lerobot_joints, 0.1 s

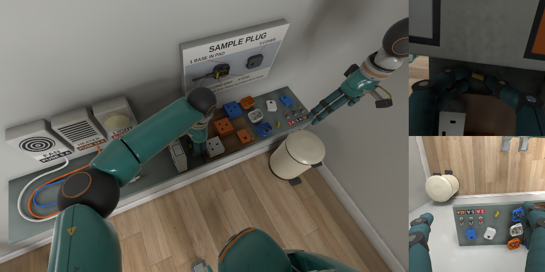R joints 67 94 -52 108 101 -92 -61, 396 -409 174, -1 -1 -100, -5 100 -1, 126, tips 0 -75 146, 12 74 147, -12 74 147. L joints 84 20 -71 71 -105 91 75, 496 -2 18, 2 10 -99, 99 15 4, 25, tips 0 21 145, 12 -21 147, -12 -20 146. Torso joints 483. Base. Camera 212 94 633, 43 -21 -88, -35 -93 5
{"right_j1.pos": 67.4, "right_j2.pos": 94.0, "right_j3.pos": -51.6, "right_j4.pos": 107.7, "right_j5.pos": 100.5, "right_j6.pos": -92.1, "right_j7.pos": -60.9, "right_grip.pos": 100, "right_thumb_x.pos": 0.0, "right_thumb_y.pos": -74.9, "right_thumb_z.pos": 145.6, "right_index_x.pos": 11.5, "right_index_y.pos": 73.7, "right_index_z.pos": 146.7, "right_middle_x.pos": -11.5, "right_middle_y.pos": 73.7, "right_middle_z.pos": 146.7, "left_j1.pos": 84.5, "left_j2.pos": 20.4, "left_j3.pos": -71.0, "left_j4.pos": 70.6, "left_j5.pos": -105.3, "left_j6.pos": 91.4, "left_j7.pos": 74.6, "left_grip.pos": 20, "left_thumb_x.pos": 0.0, "left_thumb_y.pos": 21.4, "left_thumb_z.pos": 145.3, "left_index_x.pos": 11.5, "left_index_y.pos": -21.0, "left_index_z.pos": 146.9, "left_middle_x.pos": -11.5, "left_middle_y.pos": -20.2, "left_middle_z.pos": 146.2, "t1.pos": 482.9, "forward.pos": 0.0, "left.pos": 0.0, "turn_left.pos": 0.0}

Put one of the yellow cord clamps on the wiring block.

{"right_j1.pos": 67.4, "right_j2.pos": 93.9, "right_j3.pos": -51.5, "right_j4.pos": 107.6, "right_j5.pos": 100.5, "right_j6.pos": -92.2, "right_j7.pos": -60.9, "right_grip.pos": 100, "right_thumb_x.pos": 0.0, "right_thumb_y.pos": -74.9, "right_thumb_z.pos": 145.6, "right_index_x.pos": 11.5, "right_index_y.pos": 73.6, "right_index_z.pos": 146.8, "right_middle_x.pos": -11.5, "right_middle_y.pos": 73.6, "right_middle_z.pos": 146.8, "left_j1.pos": 84.5, "left_j2.pos": 20.3, "left_j3.pos": -71.1, "left_j4.pos": 70.5, "left_j5.pos": -105.4, "left_j6.pos": 91.3, "left_j7.pos": 74.6, "left_grip.pos": 14, "left_thumb_x.pos": 0.0, "left_thumb_y.pos": 17.4, "left_thumb_z.pos": 145.3, "left_index_x.pos": 11.5, "left_index_y.pos": -15.5, "left_index_z.pos": 145.9, "left_middle_x.pos": -11.5, "left_middle_y.pos": -16.7, "left_middle_z.pos": 146.2, "t1.pos": 482.7, "forward.pos": 0.0, "left.pos": 0.0, "turn_left.pos": 0.0}
